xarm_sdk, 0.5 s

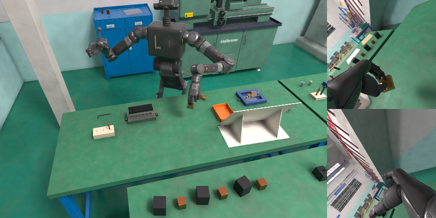R 518 -272 480, 56 82 13, 81 -57 11, 96, tips 15 -12 123, 21 106 124, 4 106 125, -13 107 122, -28 104 102. L 488 344 170, 4 -1 -100, -99 -12 -4, 5, tips 15 -35 124, 23 -56 125, 6 -54 125, -9 -40 61, -20 -38 55. Base. Camera 1604 562 1081, -71 -26 -65, -33 94 -2
right.set_servo_cartesian([518.1, -271.9, 480.1, 40.4, -79.9, -164.9])
right.set_gripper_position(850)
right.move_thumb(14.9, -12.0, 123.1)
right.move_index(21.1, 105.7, 124.2)
right.move_middle(3.9, 106.4, 125.3)
right.move_ring(-12.5, 106.7, 121.6)
right.move_little(-28.1, 104.4, 102.2)
left.set_servo_cartesian([488.2, 344.2, 169.6, -177.9, -0.8, -83.2])
left.set_gripper_position(44)
left.move_thumb(15.3, -35.2, 124.0)
left.move_index(23.3, -55.9, 125.3)
left.move_middle(5.7, -54.4, 125.4)
left.move_ring(-9.4, -40.0, 60.9)
left.move_little(-20.3, -38.3, 54.6)
base.move(0.0, 0.0, 0.0)

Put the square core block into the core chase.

right.set_servo_cartesian([525.2, -287.9, 473.7, 36.1, -80.1, -160.7])
right.move_index(21.1, 105.6, 124.3)
right.move_ring(-12.6, 106.7, 121.6)
left.set_servo_cartesian([493.8, 331.8, 171.8, -178.1, 0.0, -83.2])
left.set_gripper_position(0)
left.move_thumb(16.3, -49.6, 119.0)
left.move_index(22.2, -49.3, 122.9)
left.move_middle(5.5, -47.5, 121.4)
left.move_ring(-9.6, -40.2, 61.3)
left.move_little(-19.8, -38.1, 54.5)
base.move(-17.1, 42.7, 5.2)
